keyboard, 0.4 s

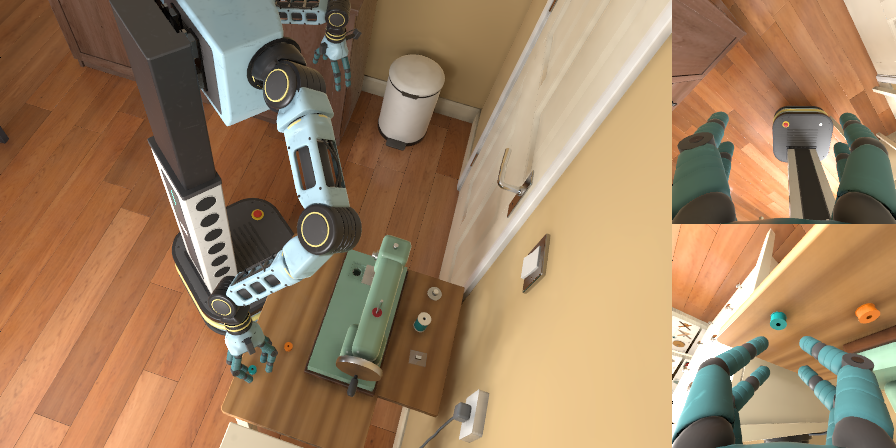R -84 1255 332, 26 85 -45, 87 0 49, 31, tips 19 -24 131, 19 24 131, -19 24 131, -19 -24 131. L 85 1188 1240, 0 100 0, 55 0 -84, 112, tips 19 66 131, 19 -66 131, -19 -66 131, -19 66 131. Base. Camera 1308, 7 86 50, 100 -8 0

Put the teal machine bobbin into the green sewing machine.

R> a1 f1 s1 e1
